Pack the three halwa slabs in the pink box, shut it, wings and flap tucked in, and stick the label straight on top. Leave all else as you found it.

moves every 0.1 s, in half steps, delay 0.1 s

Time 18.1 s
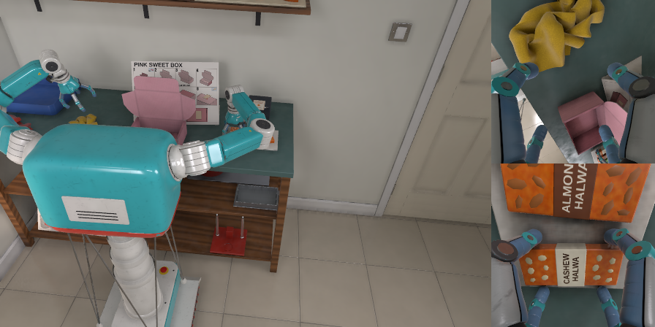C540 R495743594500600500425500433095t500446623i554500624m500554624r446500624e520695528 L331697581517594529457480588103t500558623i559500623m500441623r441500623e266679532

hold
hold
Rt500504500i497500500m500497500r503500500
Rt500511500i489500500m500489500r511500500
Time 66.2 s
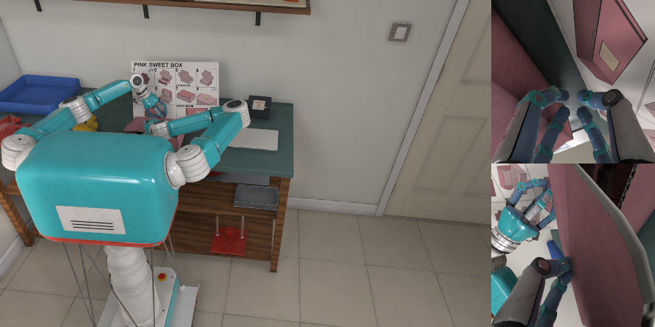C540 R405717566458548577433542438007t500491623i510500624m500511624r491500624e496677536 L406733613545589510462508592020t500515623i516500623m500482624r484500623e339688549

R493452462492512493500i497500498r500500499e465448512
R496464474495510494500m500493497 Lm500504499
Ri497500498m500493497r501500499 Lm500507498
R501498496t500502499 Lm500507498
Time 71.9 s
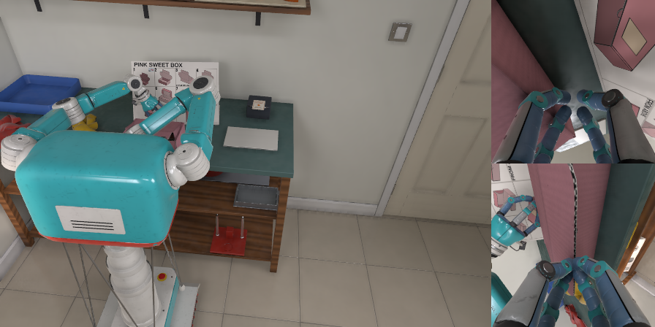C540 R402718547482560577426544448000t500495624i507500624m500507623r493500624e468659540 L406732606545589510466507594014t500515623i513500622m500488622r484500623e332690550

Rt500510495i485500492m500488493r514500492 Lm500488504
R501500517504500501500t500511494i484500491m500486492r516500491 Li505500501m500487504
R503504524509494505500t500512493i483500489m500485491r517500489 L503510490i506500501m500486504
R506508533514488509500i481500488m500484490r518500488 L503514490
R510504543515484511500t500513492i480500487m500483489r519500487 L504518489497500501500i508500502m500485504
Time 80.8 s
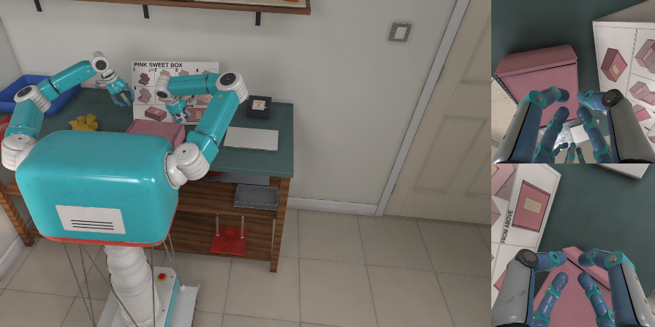C540 R443711584519586547470551419029t500478622i520500622m500520622r480500622e496649529 L372703591530594516446503584018t500515623i516500623m500484623r484500623e298676546

R597494545513468473500 L459476462498488508500
R595498544512468474500 L486490485
R597506545512470476500
R596508547512472476500
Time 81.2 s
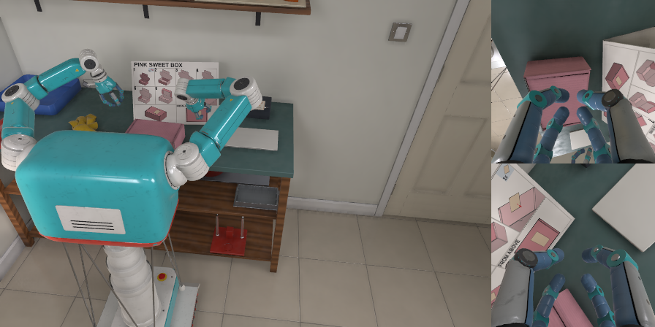C540 R464711594522577560500561421033t500476623i523500623m500523623r477500623e508651522 L367701586526595517442502581018t500515623i516500623m500484623r484500623e294674544

R595512544512472476500
R594516542511472478500
R596522542511474478500e539520470
R593522544513474479500e531520476
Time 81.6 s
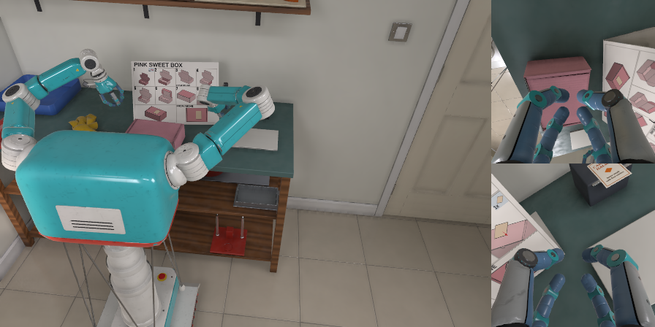C540 R484715604521568570526565429034t500476623i523500623m500523623r477500623e518656516 L367700586526595517442502581018t500515623i516500623m500484623r484500623e294674544

R593522544513474479500
R594524542511474478500 L499496497
R596526542511474478500
R593524544510474480500
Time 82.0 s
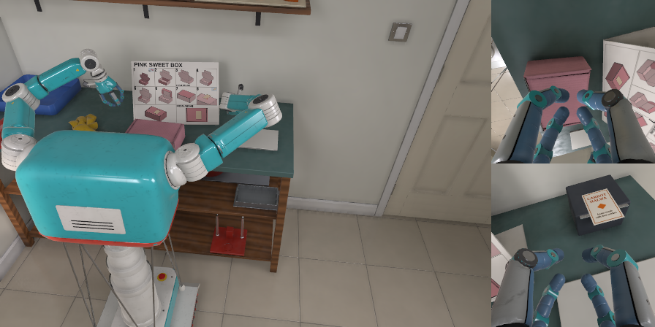C540 R504721614517559579549565442034t500476623i523500623m500523623r477500623e523661512 L367700586526595516442502581018t500515623i516500623m500484623r484500623e294674544

R593524544510474480500
R586520541510474480500
R554512523506484487500
R519500506
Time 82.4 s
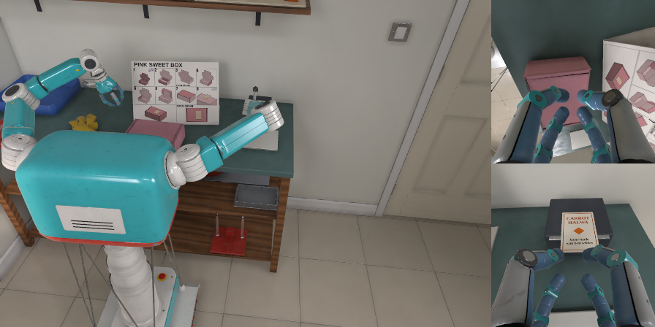C540 R521726622510552585566560455034t500476623i523500623m500523623r477500623e524666513 L367700586526595516442502581018t500515623i516500623m500484623r484500623e294674544

hold
R499496497502500501500
hold
hold
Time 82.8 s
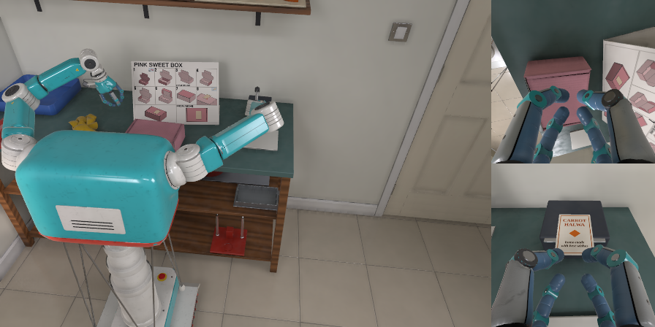C540 R521726622510552585566561456034t500476623i523500623m500523623r477500623e524667513 L367700586526595516442502581018t500515623i516500623m500484623r484500623e294674544

hold
hold
R500494500
hold
hold
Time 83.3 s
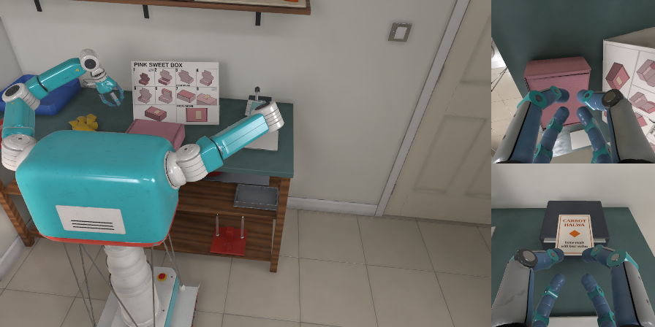C540 R521725622510551585566561456034t500476623i523500623m500523623r477500623e524667513 L367700586526595516442502581018t500515623i516500623m500484623r484500623e294674544

R499496497
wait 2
R503512509
R505524518500502500500
R504518526
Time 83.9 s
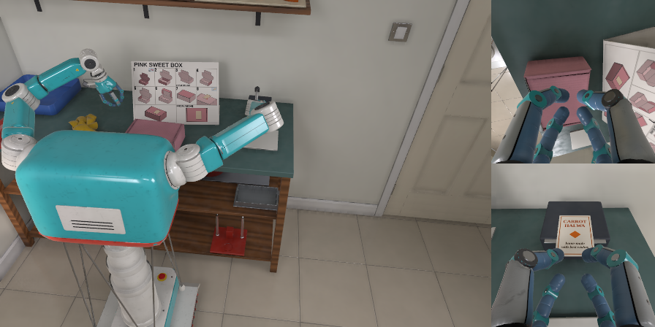C540 R522727624510552585566561456034t500476623i523500623m500523623r477500623e523669515 L367700586526595517442502581018t500515623i516500623m500484623r484500623e294674544

R504504528
R504498528
R504498526
R501496517
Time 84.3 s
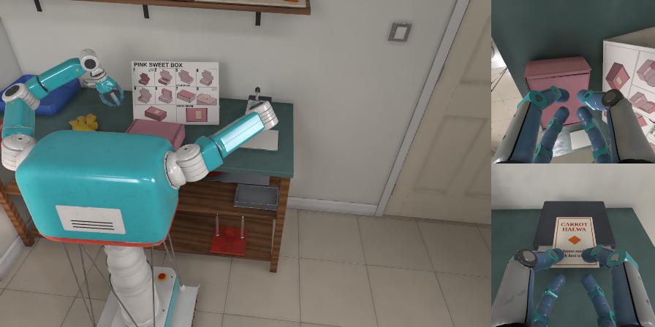C540 R523730630510552585566561455034t500476623i523500623m500523623r477500623e517670521 L367700586526595517442502581018t500515623i516500623m500484623r484500623e294674544

hold
hold
hold
hold
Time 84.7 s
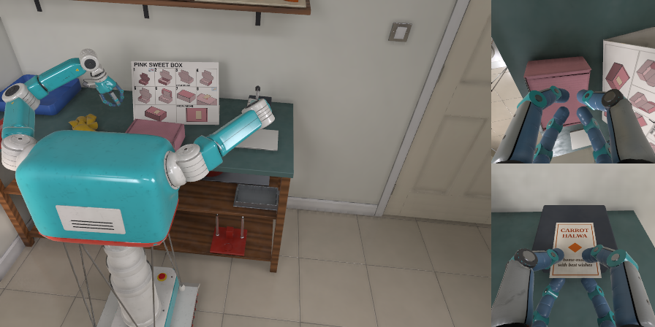C540 R523729632510552585566561455034t500476623i523500623m500523623r477500623e517670522 L367700586526595516442502581018t500515623i516500623m500484623r484500623e294674544

R501498498
hold
R501498498
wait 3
Rt500505500i496500500m500496500r505500500
hold
Rt500505500r505500500
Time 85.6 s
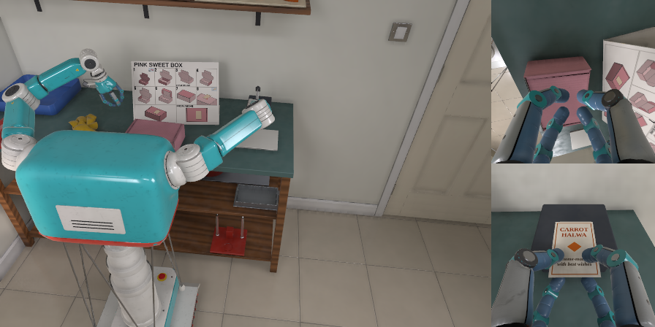C540 R523730632510552585566561455030t500479623i522500623m500522623r478500623e517670522 L367700586526595516442502581018t500515623i516500623m500484623r484500623e294674544

Rt500505500i496500500m500496500r506500500
Rt500505500i496500500m500496500r505500500
R501496498t500505500i496500500m500496500r506500500
Rt500505500i496500500m500496500r506500499
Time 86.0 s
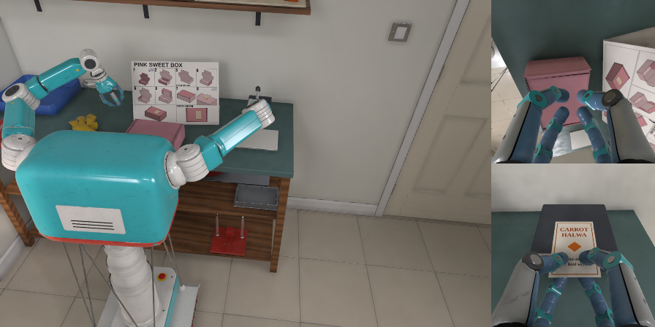C540 R523730632510552585566561455019t500485623i517500623m500517623r484500623e517670522 L367700586526595516442502581018t500515623i516500623m500484623r484500623e294674544

Rt500505500i496500500m500496500r506500499
Rt500504500i496500500m500496500r505500500
Ri495500500m500496500r503500500
Ri495500500m500495500
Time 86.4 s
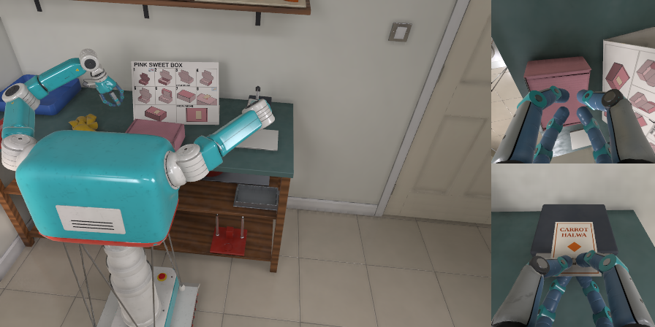C540 R523730632510552585566561455010t500490623i513500623m500513623r490500623e517670522 L367700586526595516442502581018t500515623i516500623m500484623r484500623e294674544

Rt500502499i498500499m500498499r503500498
Rt500505497i495500497m500494497r508500496
Rt500504498i498500498m500498498r505500497
R500490492i497500499m500498499r506500498
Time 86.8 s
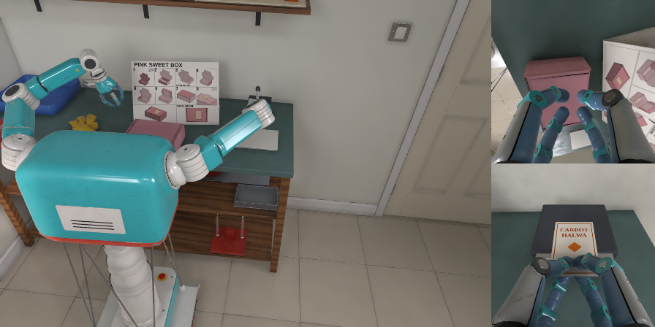C540 R523730632510552585566561455005t500491623i510500622m500510622r492500623e517670522 L367700586526595516442502581018t500515623i516500623m500484623r484500623e294674544

R498478479i497500499m500498499r504500499
R496464465i497500498m500497498r505500497
R496448459
R494442458t500503499
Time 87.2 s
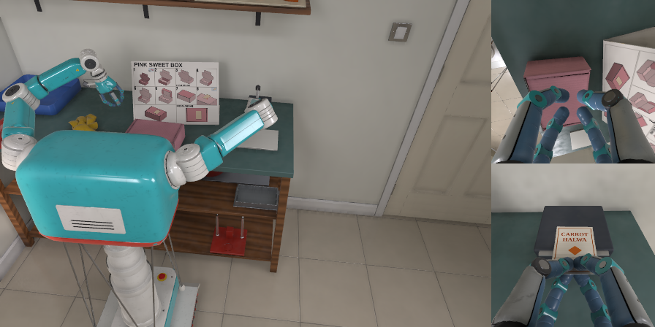C540 R522724627510551585565561455003t500492622i509500622m500509621r493500623e521665516 L367700586526595517442502581018t500515623i516500623m500484623r484500623e294674544

R491440455i498500499
R473446452
R447460450
R423474453
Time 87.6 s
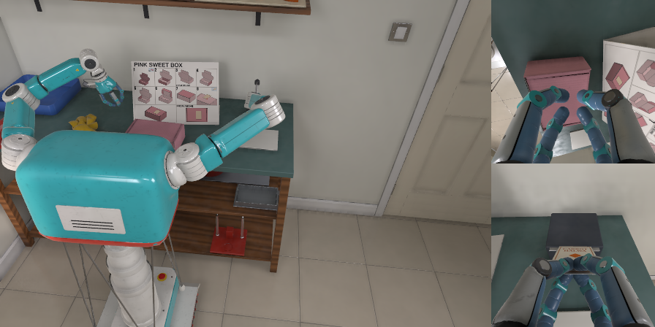C540 R518713617510551585566561455003t500493623i509500621m500509621r493500622e526657507 L367700586526595516442502581018t500515623i516500623m500484623r484500623e294674544

R409482457
R404488458
R402488457
R402488457
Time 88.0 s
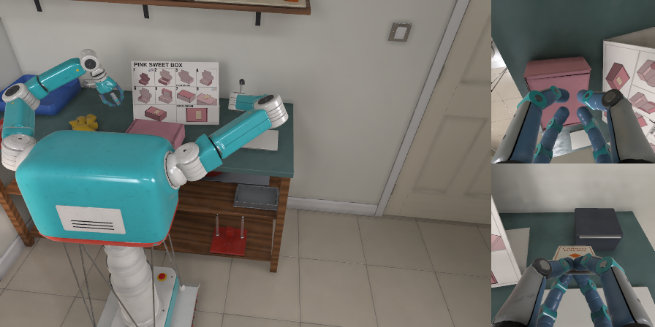C540 R498710608510551585566561455003t500493623i509500621m500509621r493500622e526655505 L367700586526595516442502581018t500515623i516500623m500484623r484500623e294674544

R402490457
R400490456502500501500
R402490457
R402492457
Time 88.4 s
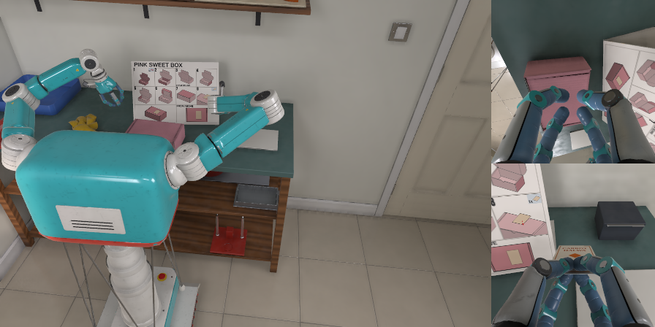C540 R477709599510551585565561456003t500493623i509500621m500509621r493500622e521653511 L367700586526595516442502581018t500515623i516500623m500484623r484500623e294674544

R400494456
R400496456
R401498455e433486553
R403500455
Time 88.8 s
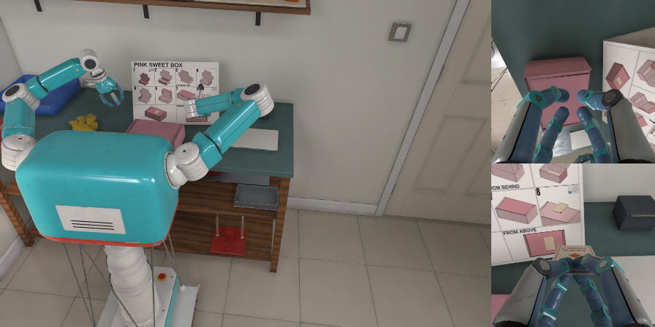C540 R456708590510551585565561456003t500493623i509500621m500509621r493500622e509651521 L367700586526595516442502581018t500515623i516500623m500484623r484500623e294674544

R403502455501500498500
R400504456
R400504456
R402502457502502501500
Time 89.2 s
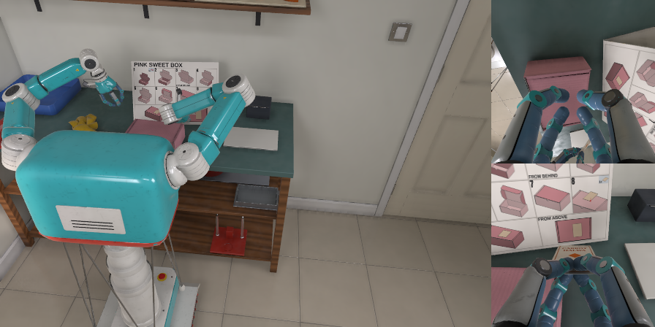C540 R435709581511551586566561456003t500493623i509500621m500509621r493500622e491650532 L367700586526595516442502581018t500515623i516500623m500484623r484500623e294674544

R403502455
R401504455
R401504455
R423502464
